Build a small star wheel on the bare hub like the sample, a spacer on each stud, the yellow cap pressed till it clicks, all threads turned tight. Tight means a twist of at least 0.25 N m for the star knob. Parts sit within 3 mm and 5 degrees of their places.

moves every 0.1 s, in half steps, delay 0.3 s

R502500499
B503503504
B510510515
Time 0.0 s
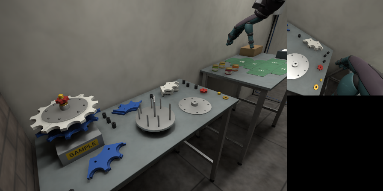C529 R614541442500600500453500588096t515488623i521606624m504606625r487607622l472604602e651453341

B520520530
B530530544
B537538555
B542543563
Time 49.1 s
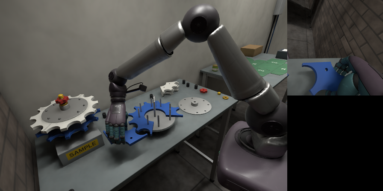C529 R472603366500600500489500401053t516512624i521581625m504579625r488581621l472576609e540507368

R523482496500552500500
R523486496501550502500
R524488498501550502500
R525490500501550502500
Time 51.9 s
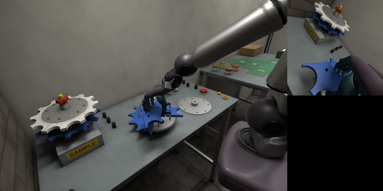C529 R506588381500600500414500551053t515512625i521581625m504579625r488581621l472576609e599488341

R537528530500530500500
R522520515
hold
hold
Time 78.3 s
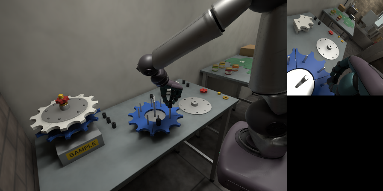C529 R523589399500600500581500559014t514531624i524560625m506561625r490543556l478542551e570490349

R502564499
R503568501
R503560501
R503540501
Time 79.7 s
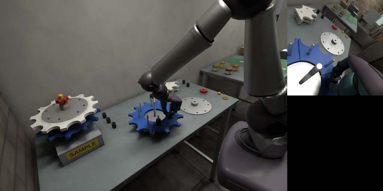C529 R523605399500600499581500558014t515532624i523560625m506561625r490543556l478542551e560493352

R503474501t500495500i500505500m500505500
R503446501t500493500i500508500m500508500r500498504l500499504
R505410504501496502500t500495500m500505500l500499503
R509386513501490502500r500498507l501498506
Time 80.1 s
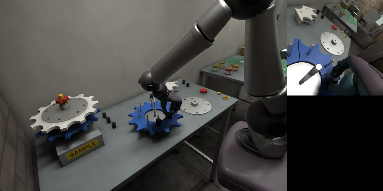C529 R523604399500600499581500559019t515529624i523562625m506564625r490543556l478542551e561493352

R520394544500478500500r500500504l501500503
R531422577500468500500r500500504l500500503
R544466608500462500500l500500502
R549500626500458500500r500500502
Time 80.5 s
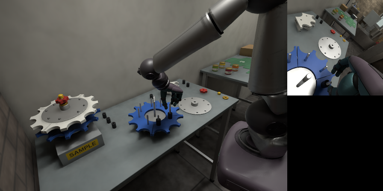C529 R523591400499600500579501561031t514524624i524570625m506570625r490541562l478540556e569490350

R553520635502456499500r500500502
R554530637502454499500l501500501
R555532638502454499500r500499501
R555532638503454501500
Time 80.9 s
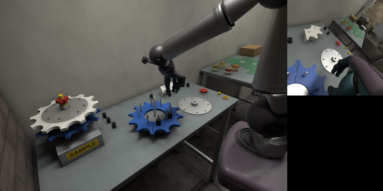C529 R529585416499600499565501576031t514523624i524570625m506570625r490541565l478540558e576489349

R555532638503454501500l500499501
R555534638503454501500
R554534639503454501500
R554534639503454501500
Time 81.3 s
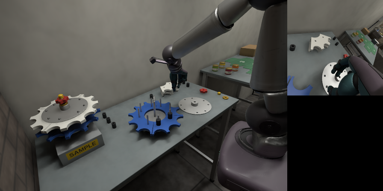C529 R538590438500600499544501590031t514523624i524570625m506570625r490540566l479540559e575489354

R554532639501454502500
R555532638501454502500e533532614
R555532638501454502500e559538625
R555534638503454501500e582548628
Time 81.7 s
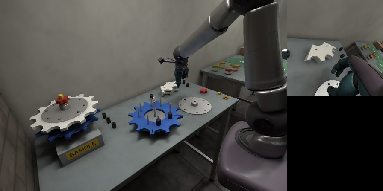C529 R546595460501600499520501598031t514523624i524570625m506570625r490540566l478539560e571492364

R554534639504456503500
R554534639502456504500
R554532639502456504500
R554532639502454504500
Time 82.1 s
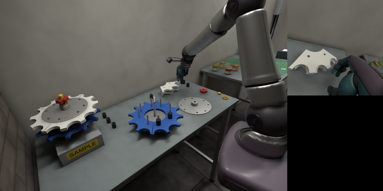C529 R554601482502600499494501600031t514523624i524570625m506570625r490540566l478539560e578498383

R554530639502456504500
R553528635502462504500
R547524615502470504500
R538520591501478502500
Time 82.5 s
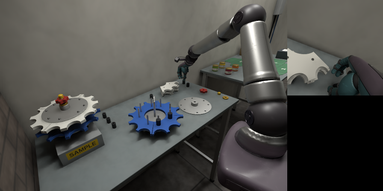C529 R562606505501600499470501595031t514523624i524570625m506570625r490540566l478539560e595510403

R524514555
R514506526
hold
R502498499
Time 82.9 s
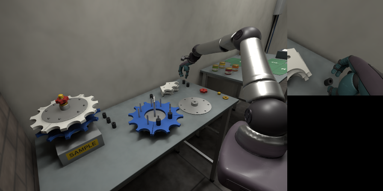C529 R569610523500600499454501589031t514523624i524570625m506570625r490540566l478539560e606530417

hold
hold
R496516497
R494534494
R494550494
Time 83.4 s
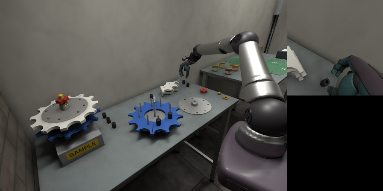C529 R570611525500600500453500588031t514523624i524570625m506570625r490540566l478539560e607535420

R497552495
R498542496
R501526497t501506500i500496500m500495500
R501510497t501511500i500490500m500489500
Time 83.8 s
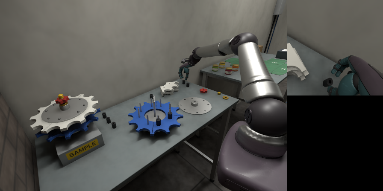C529 R569616525500600500453500588031t514523624i524570625m506570625r490540566l478539560e607536421

R501502497i500490500
Rt500504499i500499500m500498499
Rt500509497i499499499m500498498r500500498l501501498
Rt501516495i499496498m500495497r500500497
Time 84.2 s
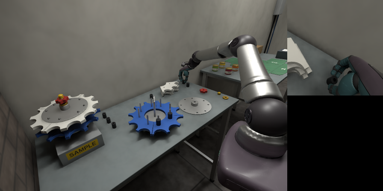C529 R569621525500600500453500588018t515530624i524564625m506563625r490540566l478539560e607539422

Ri499494498m500493497l501500497
Ri499492498m500492497r500500497l501500497
Rm500491497r500500497
Rt500508498i499495499m500493498r500500497l500500498
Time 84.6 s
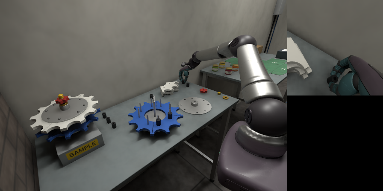C529 R569621525500600500453500588014t516534624i523563625m506563625r490540564l479540558e607539422

Rm500494498r500500497l500500498
Rl500500498
Rr500501497l500501498
R499496494
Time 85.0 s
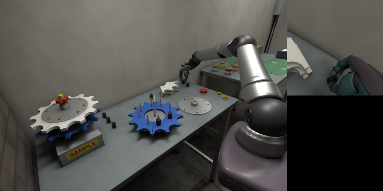C529 R569621525500600500453500588014t515533624i523562625m506562625r490540561l479539555e607539422

hold
Rr500501499l500501499
hold
hold
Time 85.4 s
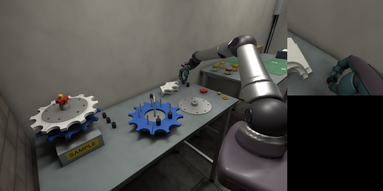C529 R569621525500600500453500588014t515533624i523562625m506562625r490541558l479540553e607539422

R498476496r499501499l500501499
R494454489
R482428467
R469416439
R455420413
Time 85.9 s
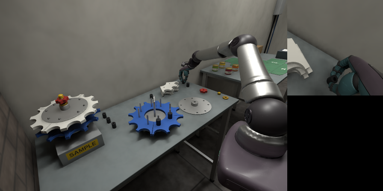C529 R569619525500600500453500588014t515533624i523562625m506562625r490542557l478542551e607538422

R445430396e491400430
R439444385e486404425
R437454382t501512496r500501499e480410422
R435460378t501513495i500494498m499493497
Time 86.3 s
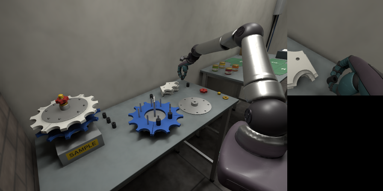C529 R564607516500600500453500588014t515533624i523562625m506562625r490542556l478542551e606527415

R434466376t501515495i499493498m499492497
R434468376
R434472376
R433472375
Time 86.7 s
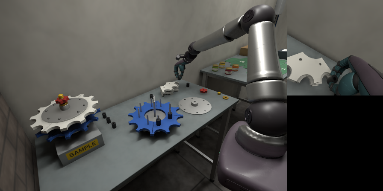C529 R554600497500600500453500588014t516533624i524562625m506562625r490543556l478542551e603511403

R433474375
R433476375
R434478376
R434478376t500509498i500496499m500495498
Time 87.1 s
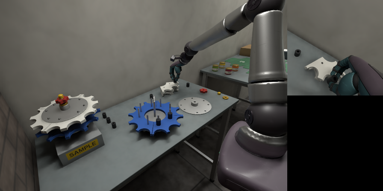C529 R543595477500600500453500588014t516533624i523562625m505562625r490543556l478542551e596500389

R434480376
R434480376t500511497i499495499
R434482376t500512496i499494498m500494498
R434484376
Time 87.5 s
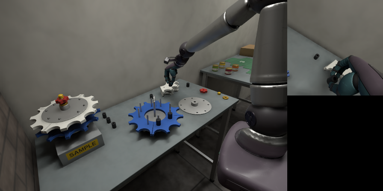C529 R532592458500600500453500588014t515533624i524562625m505562625r490543556l478542551e589493374

R436488380t500513496
R445494396t500509497i499496499m501495498
R457498417t500511496i499495498m500494497
R474500448t501512496i499494498m500493497
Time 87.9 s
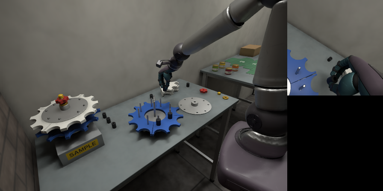C529 R521589438500600500453500588014t515533624i524562625m505562625r490543556l478542551e586489361

Rt501510497i499496499m500494498
hold
R501500497
Rt500510497
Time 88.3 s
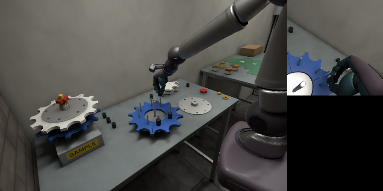C529 R515589425500600500453500588014t515533624i524562625m506562625r490543556l478542551e585488354

hold
R502504499
R504510498501500502500
R505518497
R505526497
